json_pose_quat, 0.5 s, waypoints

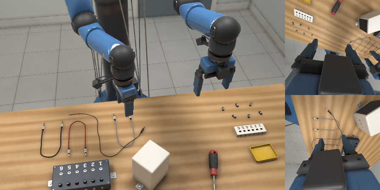R 545 -122 194, 0 0 -100, 99 11 0, 60. L 644 149 297, 0 0 -100, 0 -100 0, 94. Camera 1221 -284 982, -65 22 -73, 32 95 0
{"right": {"position": [0.545, -0.122, 0.194], "rotation": [0.002, 0.666, 0.746, -0.001], "gripper": 0.060}, "left": {"position": [0.644, 0.149, 0.297], "rotation": [0.000, -1.000, -0.001, 0.000], "gripper": 0.094}}

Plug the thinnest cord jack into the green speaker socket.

{"right": {"position": [0.536, -0.064, 0.166], "rotation": [0.001, 0.412, 0.911, -0.002]}}
